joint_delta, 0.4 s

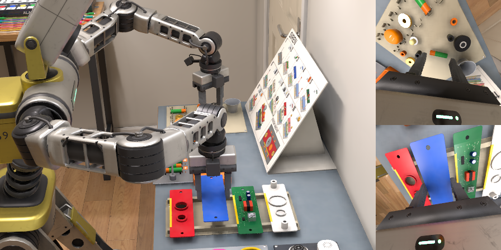R joints 103 43 -107 105 -83 80 -27, 434 -175 59, 0 0 -100, 100 -6 0, 57. L joints 109 53 -122 86 -77 75 -29, 491 336 46, -1 0 -100, 84 54 0, 57. Torso joints 371. Base. Camera 306 -1413 912, 5 88 -47, 100 -8 -5

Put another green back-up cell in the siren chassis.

R500500500500500500500494 L472496497496489473500500 B500500500
